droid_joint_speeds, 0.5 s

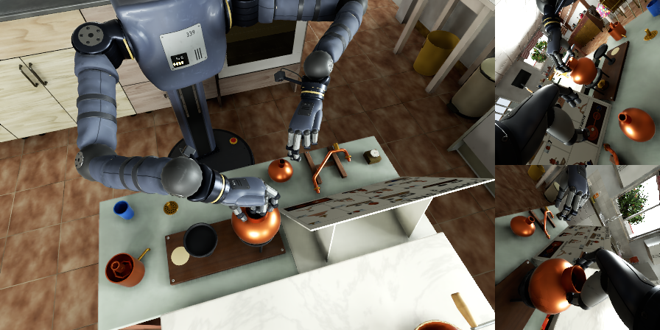R joints 71 21 -48 77 79 -74 -47, 646 -35 225, 32 9 -94, 8 99 12, 49, tips 14 15 124, 24 79 125, 7 79 125, -10 43 56, -22 42 51. L joints 87 64 -86 122 68 -40 8, 533 161 199, 37 -5 -93, -54 80 -26, 54, tips 15 -12 124, 24 -81 125, 6 -81 125, -10 -40 66, -21 -39 60. Torso joints 655. Camera 854 -148 834, -46 21 -86, 45 89 -2

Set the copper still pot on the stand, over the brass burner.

[-0.05, 0.00, -0.01, 0.00, -0.02, 0.04, -0.02, 0.65, 0.002, -0.002, 0.000, 0.000, 0.000, 0.000, 0.000, 0.000, 0.000, 0.000, 0.000, 0.000, 0.000, 0.000, 0.000, 0.00, 0.00, 0.00, 0.00, 0.00, 0.00, 0.00, 0.44, 0.000, 0.000, 0.000, 0.000, 0.000, 0.000, 0.000, 0.000, 0.000, 0.000, 0.000, 0.000, 0.000, 0.000, 0.000, 0.000]
